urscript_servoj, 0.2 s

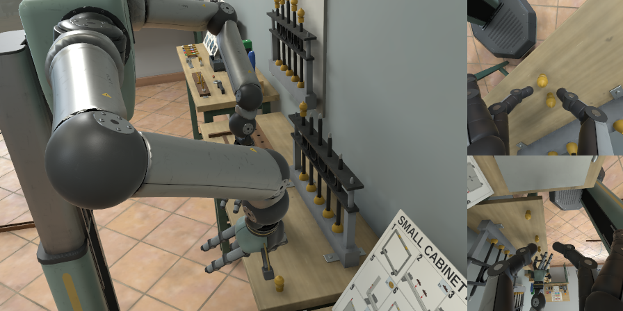R joints 74 89 -107 125 -46 8 -60, 319 -299 998, 1 51 -86, -100 1 -1, 24, tips 0 -22 145, 23 102 129, 0 20 147, -23 103 129. L joints 78 23 -125 103 -53 -20 32, 389 120 859, 0 1 -100, 71 71 1, 38, tips 0 28 145, 23 -103 129, 0 -27 146, -23 -102 129. Torso joints 910. Base. Camera 178 -1009 1618, 14 87 -48, 98 -20 -8
servoj([1.2963, 1.5581, -1.8731, 2.1743, -0.8060, 0.1372, -1.0527]) # right
rq_move(206) # right
set_thumb([0.000, -0.022, 0.145]) # right
set_index([0.023, 0.102, 0.129]) # right
set_middle([0.000, 0.020, 0.147]) # right
set_ring([-0.023, 0.103, 0.129]) # right
servoj([1.3537, 0.4051, -2.1833, 1.8001, -0.9253, -0.3497, 0.5581]) # left
rq_move(179) # left
set_thumb([0.000, 0.028, 0.145]) # left
set_index([0.023, -0.103, 0.129]) # left
set_middle([0.000, -0.027, 0.146]) # left
set_ring([-0.023, -0.102, 0.129]) # left
set_torso([0.910])
set_base([0.000, 0.000, 0.0000])

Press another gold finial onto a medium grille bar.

servoj([1.2976, 1.5581, -1.8720, 2.1747, -0.8080, 0.1383, -1.0515]) # right
set_thumb([0.000, -0.023, 0.145]) # right
set_middle([0.000, 0.019, 0.146]) # right
servoj([1.3433, 0.3979, -2.1949, 1.7953, -0.9081, -0.3597, 0.5576]) # left
rq_move(180) # left
set_index([0.023, -0.102, 0.130]) # left
set_middle([0.000, -0.028, 0.146]) # left
set_ring([-0.023, -0.102, 0.130]) # left
set_base([0.000, 0.000, 0.0005])
